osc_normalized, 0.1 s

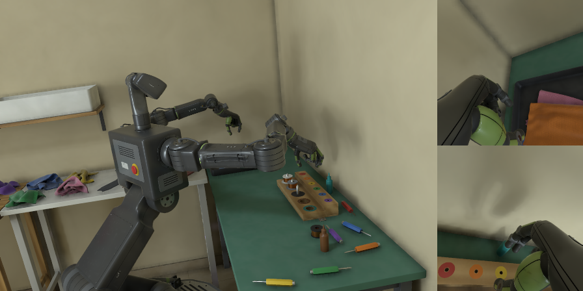R 497 -412 129, 18 9 -98, 55 -83 3, 51, tips 15 14 125, 24 80 125, 6 80 125, -10 40 66, -22 39 59. L 675 189 148, 3 -4 -100, -99 16 -4, 25, tips 15 -19 124, 15 -75 125, 6 -43 74, -10 -40 66, -21 -39 60. Base. Camera -655 -1244 663, 62 73 -29, 74 -67 -12

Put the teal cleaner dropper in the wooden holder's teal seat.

[0.016, -0.030, 0.000, 0.015, -0.020, -0.103, -0.06, 0.000, 0.000, 0.000, 0.000, 0.000, 0.000, 0.000, 0.000, 0.000, 0.000, 0.000, 0.000, 0.000, 0.000, 0.000, 0.000, 0.000, 0.000, 0.000, 0.000, 0.000, 0.48, 0.000, 0.000, 0.000, 0.000, 0.000, 0.000, 0.000, 0.000, 0.000, 0.000, 0.000, 0.000, 0.000, 0.000, 0.000, 0.000, 0.000, 0.000]
